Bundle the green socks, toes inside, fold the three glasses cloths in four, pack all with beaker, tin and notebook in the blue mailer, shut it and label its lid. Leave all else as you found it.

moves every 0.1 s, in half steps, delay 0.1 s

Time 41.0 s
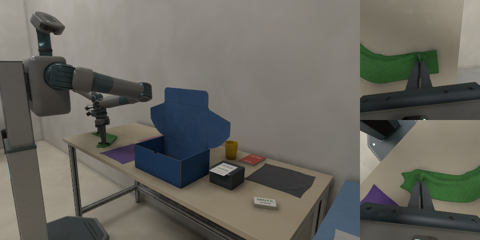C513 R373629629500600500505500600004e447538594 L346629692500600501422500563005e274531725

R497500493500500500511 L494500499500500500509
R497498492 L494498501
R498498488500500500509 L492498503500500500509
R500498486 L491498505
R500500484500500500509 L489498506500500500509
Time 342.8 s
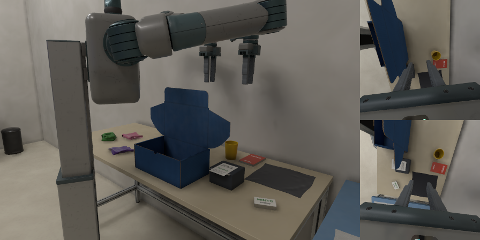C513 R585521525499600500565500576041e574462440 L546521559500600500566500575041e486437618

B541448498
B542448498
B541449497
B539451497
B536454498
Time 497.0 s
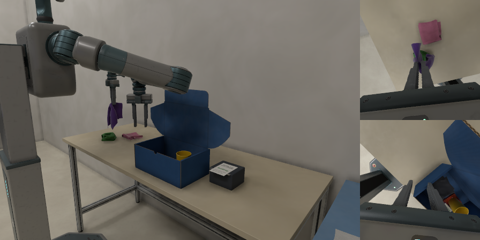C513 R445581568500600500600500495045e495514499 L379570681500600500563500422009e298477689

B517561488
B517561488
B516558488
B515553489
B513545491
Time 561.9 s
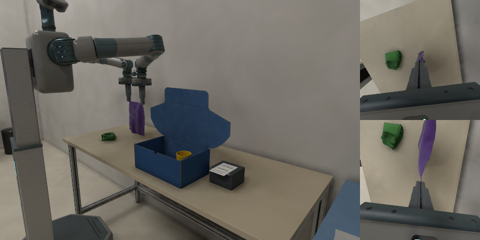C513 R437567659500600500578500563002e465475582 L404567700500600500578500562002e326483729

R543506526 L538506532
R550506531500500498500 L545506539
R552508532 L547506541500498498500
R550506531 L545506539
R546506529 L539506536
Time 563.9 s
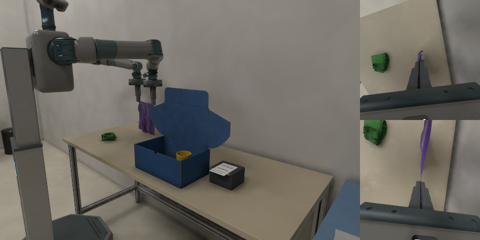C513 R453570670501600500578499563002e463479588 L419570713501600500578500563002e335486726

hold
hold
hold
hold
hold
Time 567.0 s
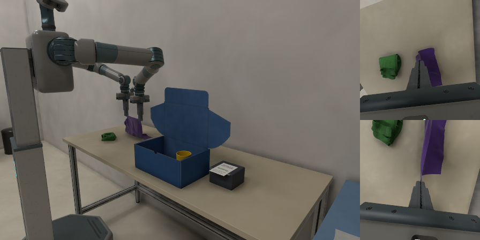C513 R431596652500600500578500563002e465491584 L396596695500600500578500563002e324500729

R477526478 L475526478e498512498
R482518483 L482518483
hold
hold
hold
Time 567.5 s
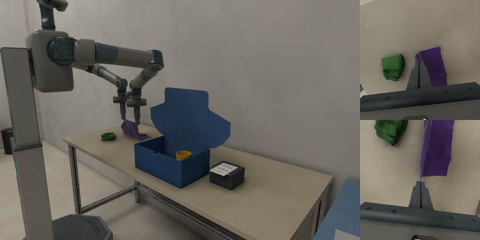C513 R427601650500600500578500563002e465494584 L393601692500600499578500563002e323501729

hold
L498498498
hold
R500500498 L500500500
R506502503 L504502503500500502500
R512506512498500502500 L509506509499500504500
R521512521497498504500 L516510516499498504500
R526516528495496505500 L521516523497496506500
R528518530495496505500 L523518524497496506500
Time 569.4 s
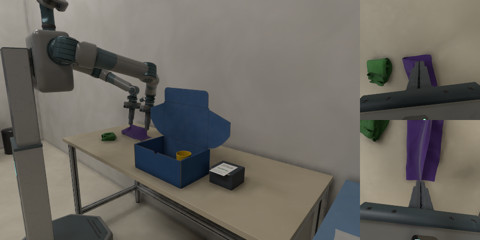C513 R441616666487598488571518568002e451513598 L404616705487598488572517567002e337512721

R512542514495498505500 L509544509493498507500e543534470
R512542512495498505500 L509542507495498507500
R511536510495498505500 L509536507495498505500
R507528505495498503500 L507526505497498504500
R504516503498498502500 L504516503
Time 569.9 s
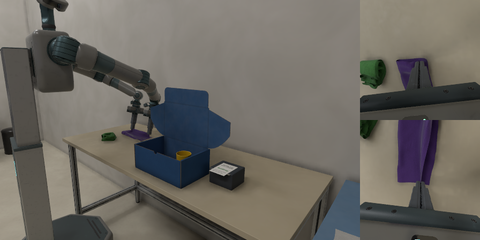C513 R445625669482597483569525568002e438522606 L406625708482597483569525567002e344519715

hold
L500500498500500500500
R499498496
hold
hold
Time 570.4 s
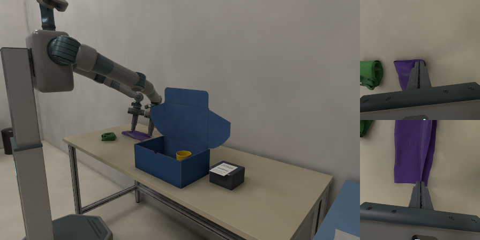C513 R445627670482597482569525568002e436524608 L407627708481597482569526568002e345520715

hold
hold
hold
R497494492
hold
hold
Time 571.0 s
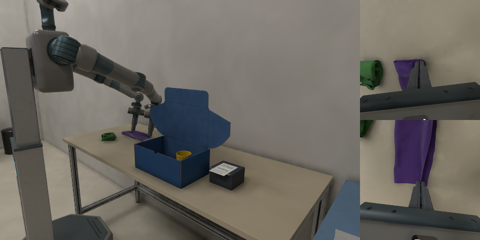C513 R445627670482597482569525568002e436524607 L407627708481597482569526568002e345520715

hold
hold
R500496498500500500510 L500498500500500500510
R502496498500500500512 L502496500500500500512
R504496501502500498500 L506496503502500498500
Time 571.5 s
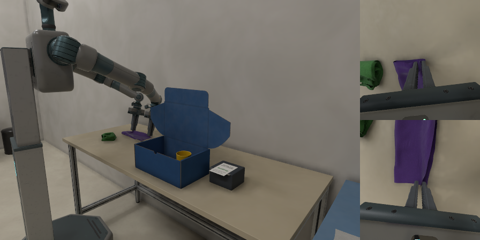C513 R445627670482597482569526568014e436524608 L407627708481597482569526568014e345520715

R506496503502500498509 L507496505503500496509
R507496505503500496500 L509496505503500496500
R505496505502500498503 L507496505503498496503
R506496503502500498500 L506496503
R502496498502500498500 L504496503502500498500
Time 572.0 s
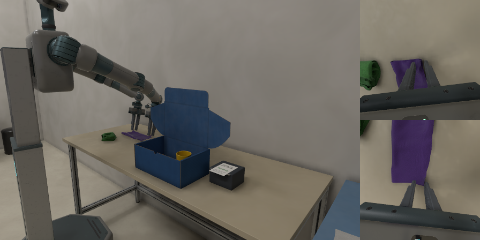C513 R447627672483597483569524568026e434524609 L409627710484597483569523569026e345520715

R501496496
hold
hold
hold
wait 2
R500480498505500495500 L502480498505500495500
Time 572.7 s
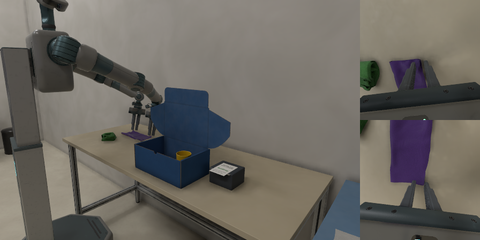C513 R447627672484597484569523568026e434524609 L409627710484597484569523568026e345520715

R504464501509500491500e550458473 L504464501509500491500
R506446501514506486500 L506446503514504486500
R502440498514512486500 L506442503514512486500
R495444495512524488500 L504446501510524487500
R489454490507532491500 L502456498505532491500e494468513
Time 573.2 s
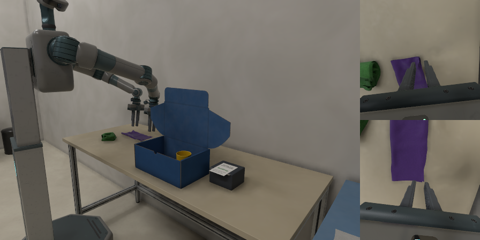C513 R448617673493600493575510565026e449511601 L410617711492599493575510565026e339512720

R484464484505538495500 L501466496503538492500
R481470479503540496500 L503470494503540494500
R477474475503542496500 L503474492503542494500
R474478472503542496500e521472483 L503476492503540494500
R470480469503542496500 L501478492503540494500
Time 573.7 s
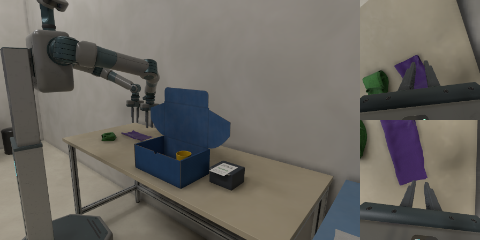C513 R444611669496600498592505539026e456504594 L411611711496600497592505539026e337507723

R470478469503540494500 L501478492503540494500
R470480469501538496500 L501480492503538496500
R475480474501536496500 L503482492503536496500
R481484479500528498500 L503484492503528496500
R488488486502520498500 L501486494501520496500
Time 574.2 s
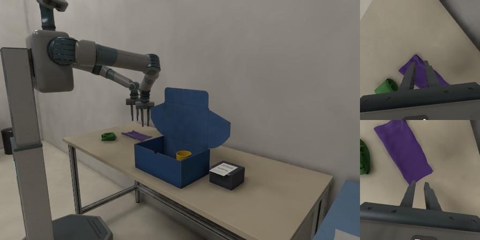C513 R438607663499600500599501511026e460498591 L412607709499600500599501512026e336504724

R493492491 L501490496500510498500
hold
R498498498500502500500
hold
hold
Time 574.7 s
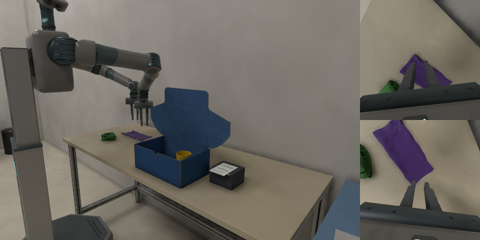C513 R437606662500600501600500507026e460497590 L412606709500600500600500507026e335504724

R497500493500506500500 L505500491500506500500
R494502489500514498500 L514502486500514500500
R490508482502524498500 L529504478500524500500e539504481
R489510480502532498503 L540504473500530500503e548504477
R487512476504536499500 L548506473500536500500
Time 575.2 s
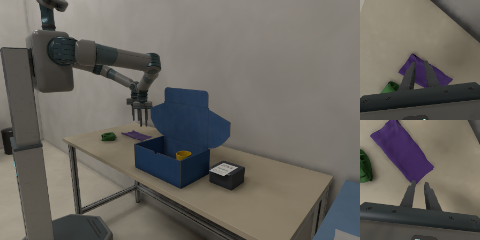C513 R436607660501600501600499494026e461498589 L416607707500600500600500495026e340504722

R486512474504538499500 L549506471500538500500
R484514473504540499500e506506489 L549508469500538500500
R483514477504540499500 L549506467500538500500
R485514480502540498500 L548508464500538498500
R489516480502540498500 L546510462500538498500
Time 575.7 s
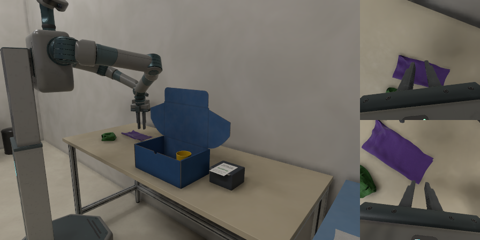C513 R433611656503600504593499464029e462499587 L428609700500600499594500466029e351506715

R492518485504538499500 L544512458500536500500
R492520489504534499500 L543514452502534500500
R493522493506528501500 L541520441502528502500e558518450
R495524495506522501500 L540526433502524502500e559524444
R495528495506518501500 L537532427502522502500e561528438
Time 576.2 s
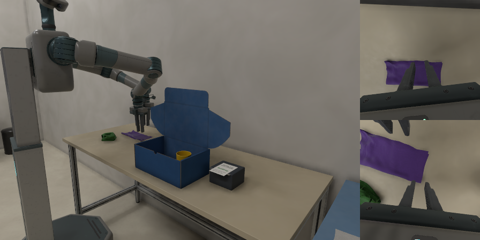C513 R431616654504600506581500442029e462504585 L438614689498600500583501444029e363510706

R497530495508516501500 L535538422502520502500e558532434
R496528497508516501500 L532540422502518502500
R496526497506516501500 L531538428502516502500
R498520500504512499500 L524528443502514502500
R498514500504508499500 L516518460500510502500
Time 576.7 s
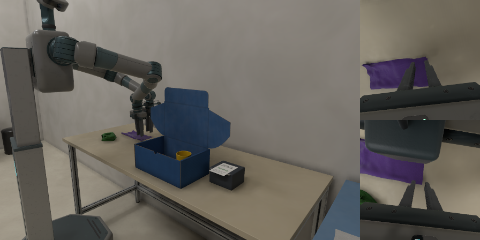C513 R431622653505599510574503432029e462510583 L445622673496600501574504433029e374517692

R498508500 L507508479500506500500
hold
hold
hold
hold
hold
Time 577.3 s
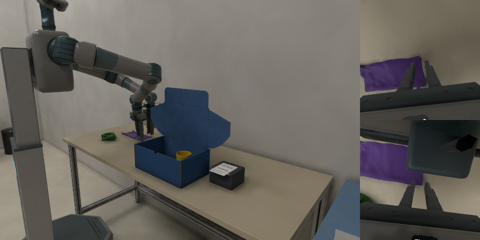C513 R431623653505599511573504431029e462511582 L446624670496600501572504431029e375518690

R498498500
R500498502 L496498501
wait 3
R498506500e495502507 L498504500
R498514500 L498512500
R496522501500502500500 L498522502
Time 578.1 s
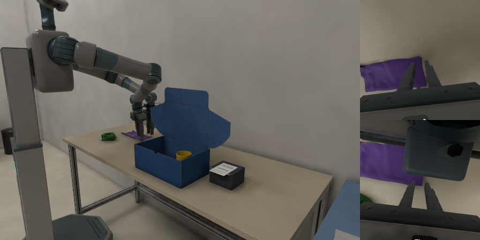C513 R431624654505599511573504431029e461511583 L446624671496600501572504431029e375519690

R496528501 L498528502
R498526502 L498524502
R498520500 L498518502
hold
L498502500
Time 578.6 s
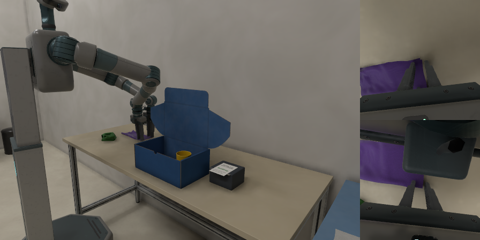C513 R431630654505599511572504431029e460515584 L446630671496600501572504431029e375522687

hold
hold
R498500500 L498500500
R498504500 L498502500
R498506500 L496506499
R498506500 L496506499
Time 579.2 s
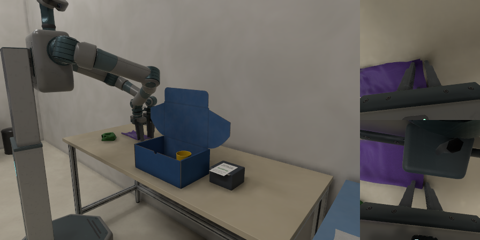C513 R431631654505599511572504431029e459516584 L446631671496600501572504431029e375523687

R498506500 L496506499
R498508500 L498508500
hold
L498506500
R498506500502500502497 L496506499500500500497
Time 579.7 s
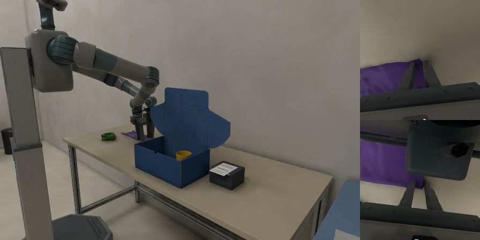C513 R431631654506599511572503431029e459516584 L446631671496600502572504431029e375523686

R496508499502500502497
R493506503502500502497
L494506501500498502500
R491506505504500503495 L493504503500500502495
R491506507 L493504503502500502500
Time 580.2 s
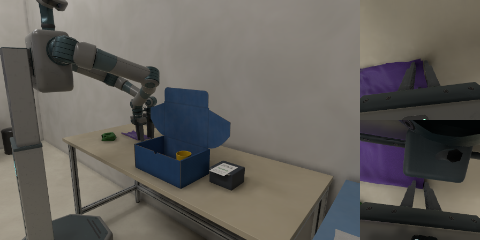C513 R431631654505599511572504431020e459516584 L446631671495600502572505431021e376523686

R491506505504500503497 L493504503502500502496
L491504505
R491504507504500503496 L491506505502500502496
R489504506503500505500 L491506507
R489504506505500505496 L491506507502500502496
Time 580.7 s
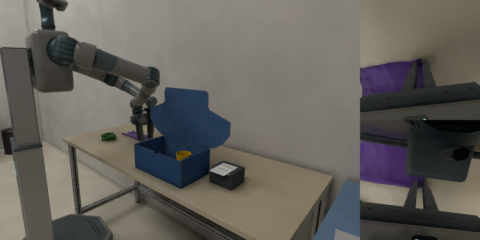C513 R431631655505599512572505431015e459517584 L446631672494600503572506431015e376523686

R489506506 L489506506
R498498502500500500500 L498498500500500500500
hold
hold
hold
